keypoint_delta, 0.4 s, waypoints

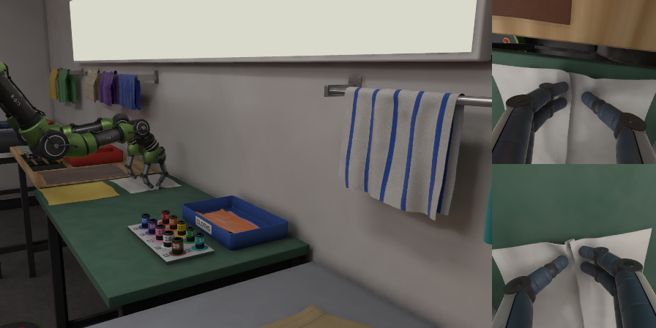R -366 468 1776, -4 100 -3, -85 -5 -52, 13, tips 0 -16 145, 12 15 146, -12 15 146. L -469 468 1936, -4 100 -3, 83 5 55, 17, tips 0 18 146, 12 -15 147, -12 -16 147. Base. Camera 487, 0 21 98, 100 0 0

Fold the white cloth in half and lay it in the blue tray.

R497501498489499494511500507t500506500i500494500m500492500 L495502497486499491513500508t500493500i500509500m500509500 B500500500
